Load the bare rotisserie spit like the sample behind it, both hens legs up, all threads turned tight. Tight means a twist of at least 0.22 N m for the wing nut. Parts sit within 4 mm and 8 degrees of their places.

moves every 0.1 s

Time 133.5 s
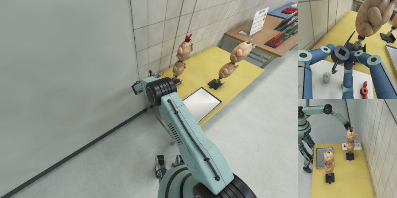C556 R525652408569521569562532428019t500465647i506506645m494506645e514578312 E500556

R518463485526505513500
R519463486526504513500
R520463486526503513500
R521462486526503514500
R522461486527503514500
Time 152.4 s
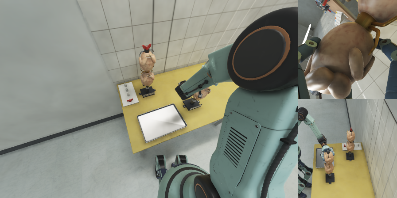C556 R593606365576517563435510576103t500437647i551529647m451529647e551521282 E500556

R501499497
R501499497
Ri488491500m509491500
hold
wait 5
R500499498
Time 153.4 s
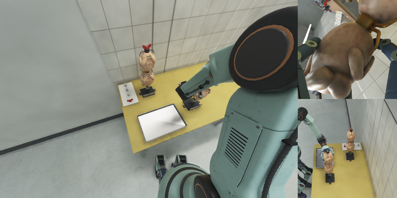C556 R594606365576517563435509576103t500437647i551529647m451529647e551520282 E500556

R501499497
hold
Ri489490499m508491499
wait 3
R499500500
hold
R500499500
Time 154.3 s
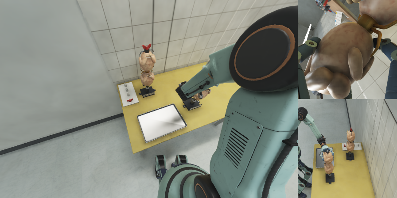C556 R594606364576517563436509576102t500436647i551528647m451528647e551520282 E500556

hold
hold
R499500501i489491500m507491500
R499500502
R499499502
R500499501
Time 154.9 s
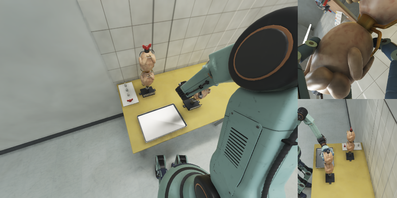C556 R594606365576517563436510576103t500436647i551528647m451528647e551520282 E500556

hold
hold
R499499501
R499499502t501510501m505491500
R499499502
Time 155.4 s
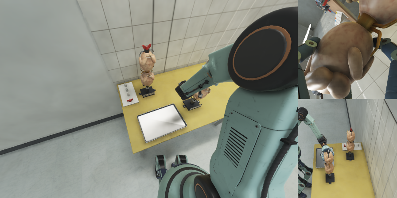C556 R594606365576517563436510576103t500436647i551527647m451528647e551520282 E500556

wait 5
R500498500
hold
hold
Rt501508500i491494500m504494500
Rt500503500i497498500m501498500
Rt500499500i501501500m499500500
Rt500497500i503502500m497502500
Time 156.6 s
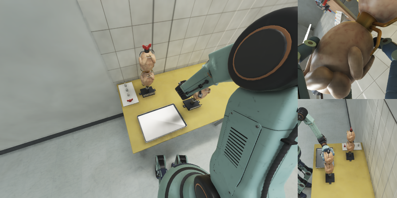C556 R594606366576517563435509576106t500434647i553529647m451528647e551520282 E500556

Rt500495500i504502500m495502500
Rt500486499i514509500m482510499
Rt500484499i518512499m480512499
Rt500489500i514510500
Rt500495500i506504499
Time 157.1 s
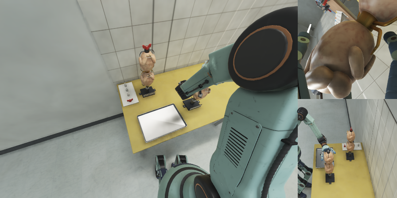C556 R594605366576517563436510576142t500417646i571540646m431540646e551520282 E500556

Rt500500501i500501500m498501500
hold
hold
Rt500501500
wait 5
R499500500
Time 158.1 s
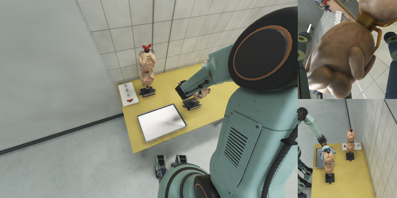C556 R594606366576517563435510576142t500418647i571541646m428541646e551520282 E500556

R498500499
R496499497
R491498492
R485497488
R479495483
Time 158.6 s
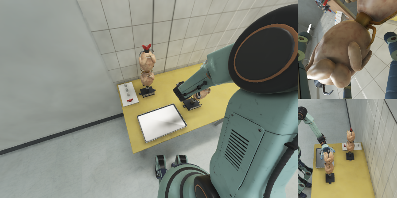C556 R590605363576517563435510576142t500418647i571541646m428541646e549519280 E500556

R475494480
R476495480
R480495483
R488497490
hold
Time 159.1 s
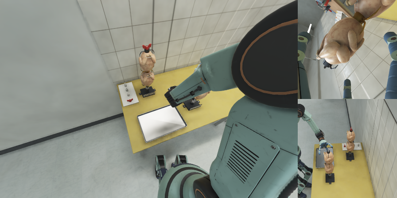C556 R578602353576517563435510576142t500418647i571541646m428541646e546516274 E500556

hold
hold
hold
hold
R500501501
hold
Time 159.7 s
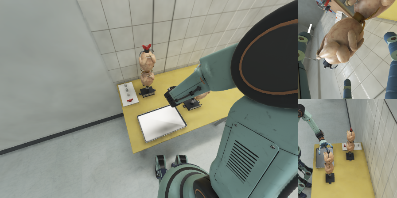C556 R578602353576517563436510576142t500418647i571541646m428541646e546516274 E500556

hold
hold
R488506501498497500500t500512500i489494500m511494500
R475513502495495501500
R463520503493493503500t500511500i490494500m510494500
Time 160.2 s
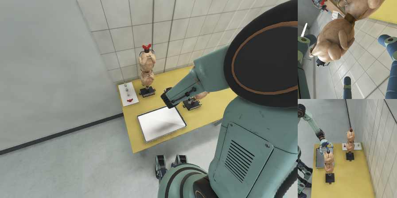C556 R571606354573521566432512572126t500429647i561535647m439536647e544517275 E500556

R454524503491491504500t500507500i491494500m510494500
R450526502488491505500t500506500i490494500m510494500
R448528502486492506500t500505500i490494500m510494500
R446529502484493507500t500506500i490494500m510494500
R446528501482495508500t500507500i490494500m510494500
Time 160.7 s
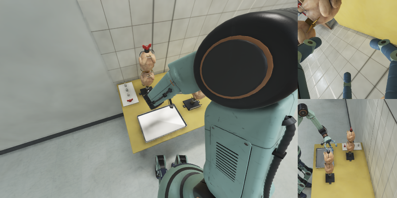C556 R545621355561542568421520558101t500437647i549528647m451528647e534520277 E500556

R446528501481496508500t500508500i490494500m510494500
R447528502480497509500t500508500i490494500m510494500
R446529503478498510500t500509500i490494500m510494500
R447528504478498510500t500509500i489494500m511494500
R447528506478498510500t500508500i490495500m510495500
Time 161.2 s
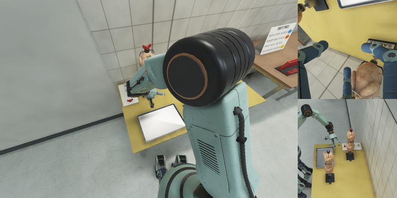C556 R511639355547576545414527544066t500452647i532518647m468519647e524527282 E500556

R447528508477498511500t500511500i495497500m505498500
R447527510478497512500t500512500i497498500m504498500
R447527512480497513500t500513500
R448527515481496514500t500507498i490494497m510494497
R449527517483495515500t500504500i499500500m500499500
